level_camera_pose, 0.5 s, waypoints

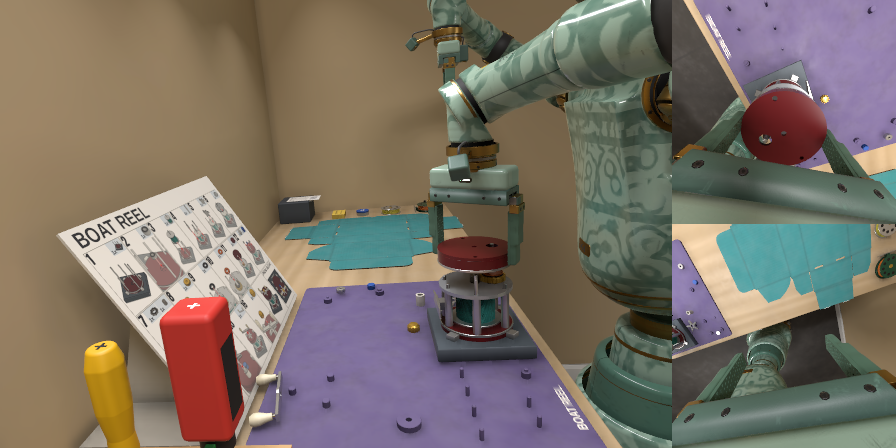R 276 -12 1112, 0 100 0, 19 0 98, 110. L 181 209 615, 0 100 0, -76 0 65, 103. Base. Camera 358, -2 24 97, 100 10 0
R569497528500600500519500598110 L545552404500600500424500565103 B500500500

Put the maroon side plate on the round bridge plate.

L545559404499600501425499566094
